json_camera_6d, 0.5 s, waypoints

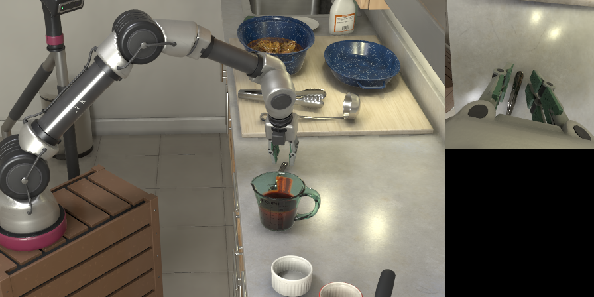R 170 16 2058, 12 65 75, 96 10 -24, 36. Camera 1967, 0 -87 -49
{"arm": {"position": [0.170, 0.016, 2.058], "rotation": [0.237, -0.752, 0.615, 0.964, 0.103, -0.245], "gripper": 0.036}}

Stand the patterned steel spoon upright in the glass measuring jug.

{"arm": {"position": [0.170, 0.026, 2.064], "rotation": [0.236, -0.753, 0.614, 0.964, 0.101, -0.246], "gripper": 0.036}}
